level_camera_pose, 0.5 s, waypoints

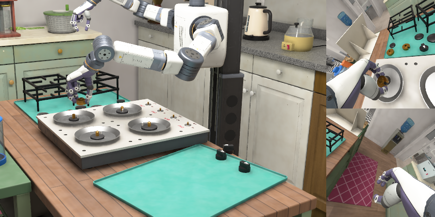R -415 360 2523, 0 100 1, -96 0 -28, 31, tips 15 24 124, 24 69 126, 6 69 125, -10 40 66, -21 39 60. L -287 491 1671, 0 100 1, 93 0 -37, 28, tips 15 -23 124, 23 -66 126, 6 -66 125, -10 -42 56, -22 -42 51. Base. Camera 628, 0 30 95, 100 -1 0
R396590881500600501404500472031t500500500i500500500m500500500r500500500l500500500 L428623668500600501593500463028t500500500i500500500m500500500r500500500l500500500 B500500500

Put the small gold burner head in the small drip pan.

L421630667500600500588500452013t501486497i499507498m499508497r500501501
